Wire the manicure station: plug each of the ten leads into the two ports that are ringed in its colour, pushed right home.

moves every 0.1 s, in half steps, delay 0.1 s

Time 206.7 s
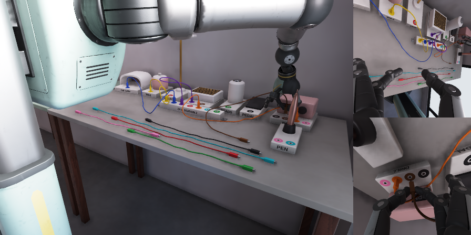C523 R614577462528592525437498578004t500489643i523578645m500511645r477578645e566489377 L433538513555583500572452450040t500530645i523400632m500472647r477398629e324483485

R499498498501500502500
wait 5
L500498497
hold
hold
L500500497
hold
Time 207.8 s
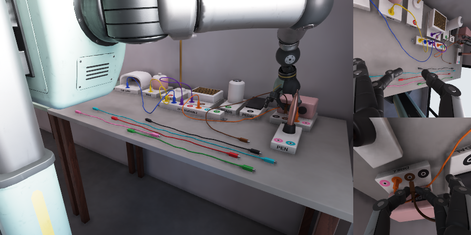C523 R614577462528593526437497578004t500489643i523578645m500511645r477578645e566489377 L433538513555583500572452450040t500530645i523400632m500472647r477398629e324483485

R499500498
R502504496505498504500
R504508492509494506500
R506508491512494506500
R504506492511496505500
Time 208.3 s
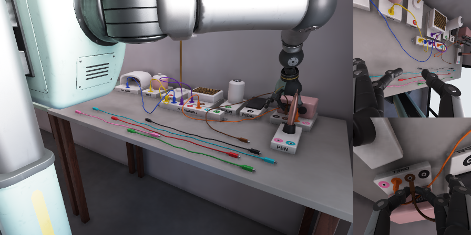C523 R614579461524592532435491575004t500489643i523578645m500511645r477578645e567491373 L433538513555583500572452450040t500530645i523400632m500472647r477398629e324483485

R502506496
R499508498
R499510498501500502500
R499510498
R498512497
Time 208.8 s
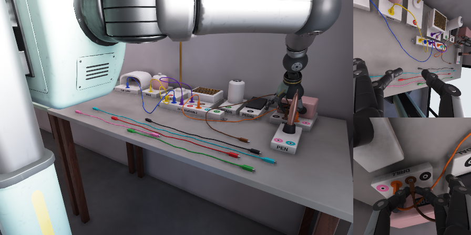C523 R615581461522591534435488575004t500489643i523578645m500511645r477578645e568492372 L433538513555583500572452450040t500530645i523400632m500472647r477398629e324483485

R498518497
R497522495
R497526495
R497526495
R498522497 L502498499
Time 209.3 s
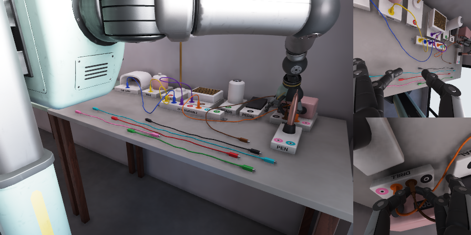C523 R615583461523591535435487575004t500490643i523578645m500511645r477578645e568494372 L433538512555583500572452450040t500530645i523400632m500472647r477398629e324483485

hold
hold
hold
R497508495
R498498497
R499496498
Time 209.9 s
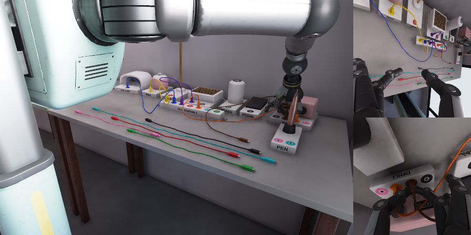C523 R615583461522591534435488575004t500490643i523578645m500511646r477578645e567494372 L433538513555583500572452451040t500530645i523400632m500472647r477398629e324483485

hold
R498496497
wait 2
Rt500535475m500448453
Rt500525484i500506497m500459469r500506497
Rt500501498i500514492m500488493r500517491
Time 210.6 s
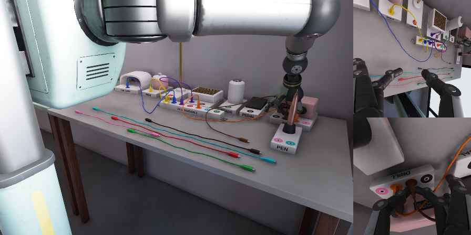C523 R615583461522591534435488575004t500490643i523578645m500511646r477578645e567494372 L433538513555583500572452450040t500530645i523400632m500472647r477398629e324483485

R499496498t500483502i500519489m500513500r500520488
Rt500480502i500518488m500518501r500516489
Rt500480502i500512491m500520501r500511491
Rt500487501i500506495m500511501
Rt500489501m500503500
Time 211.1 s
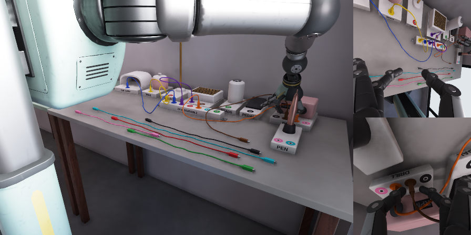C523 R614583461522591534434488575036t500475644i523599632m500528646r477600631e567493372 L433538512555583500572452450040t500530645i523400632m500472647r477398629e324483485

Rt500491501m500499500
Rt500491501
R504498495
R504484495t500491501
R502464496
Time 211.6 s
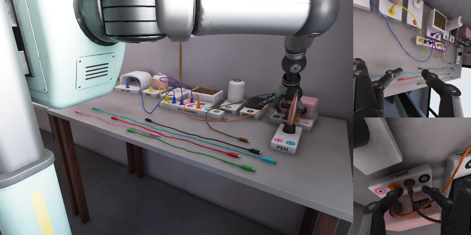C523 R614583461522591534434488575040t500471644i523602629m500529646r477602629e567493372 L433538513555583500572452451040t500530645i523400632m500472647r477398629e324483485

R499438498t500493501
R497416502t500495501
R493402505t500502500e498456504
R492400503t500505500e496450505
R494404502t500506500
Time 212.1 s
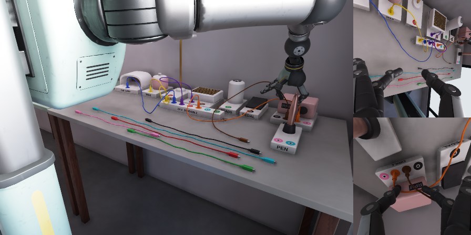C523 R614566462522591534435488575046t500464645i523602629m500529646r477602629e568486370 L433538512555583500572452450040t500530645i523400632m500472647r477398629e324483485

R497412500
R499418498
R499418498
R499420498
R499424498
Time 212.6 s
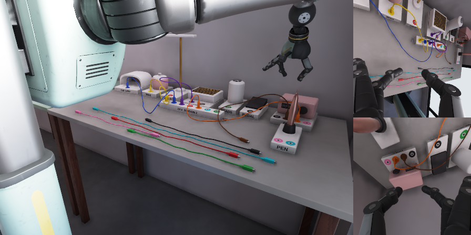C523 R613542462522591534435488575041t500470645i523602629m500529646r477602629e566475370 L433538512555583500572452450040t500530645i523400632m500472647r477398629e324482485

R499452498
R499482498
hold
hold
hold
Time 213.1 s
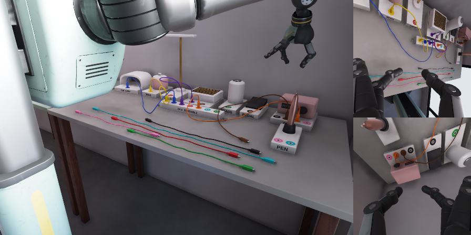C523 R613531462522591534435488575041t500470645i523602629m500529646r477602629e565471371 L433538513555583500572452450040t500530645i523400632m500472647r477398629e324482485

hold
R489508491495488496500t500504500m500497501
R475518481489476495500t500506500m500496501e498488494
R460528472484464494500m500495500e498484487
R449534462478454493500t500504499m500494498e500492483
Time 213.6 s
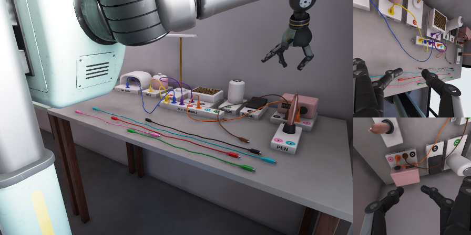C523 R610534460520593532426493567035t500474645i523602629m500526647r477602629e565470370 L433538513555583500572452450040t500530645i523400632m500472647r477398629e324482485

R434544451477448494500t500513496i500498502m500480493r500496504e504502475
R424550444477448494500t500502499i500500499m500498499r500500501e505506465
R418552438479446495500t500509497i500498501m500490497r500497503e502498462
R415550438480446499500t500495502i500502498m500508504r500501499e500496466
R416548439481446501500e502504472
